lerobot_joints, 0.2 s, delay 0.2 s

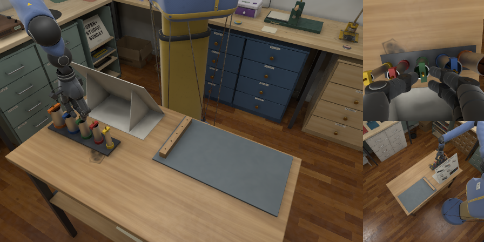R joints 78 90 -102 115 -68 -10 -104, 468 -642 141, 1 0 -100, -80 -60 -1, 20, tips 0 -22 177, 15 21 178, -15 21 178. Torso joints 932. Base. Camera 1317 -474 853, -68 22 -70, 28 96 3
{"j1.pos": 78.2, "j2.pos": 90.3, "j3.pos": -101.8, "j4.pos": 115.3, "j5.pos": -68.0, "j6.pos": -10.2, "j7.pos": -104.0, "grip.pos": 13, "thumb_x.pos": 0.0, "thumb_y.pos": -22.1, "thumb_z.pos": 176.6, "index_x.pos": 15.2, "index_y.pos": 20.5, "index_z.pos": 178.2, "middle_x.pos": -15.2, "middle_y.pos": 20.5, "middle_z.pos": 177.9, "t1.pos": 932.1, "forward.pos": 0.0, "left.pos": 0.0, "turn_left.pos": 0.0}

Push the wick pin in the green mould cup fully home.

{"j1.pos": 77.2, "j2.pos": 90.0, "j3.pos": -100.9, "j4.pos": 115.8, "j5.pos": -68.0, "j6.pos": -10.5, "j7.pos": -86.2, "grip.pos": 13, "thumb_x.pos": 0.0, "thumb_y.pos": -22.1, "thumb_z.pos": 176.5, "index_x.pos": 15.2, "index_y.pos": 20.6, "index_z.pos": 178.1, "middle_x.pos": -15.2, "middle_y.pos": 20.6, "middle_z.pos": 177.9, "t1.pos": 932.1, "forward.pos": 0.0, "left.pos": 0.0, "turn_left.pos": 0.0}
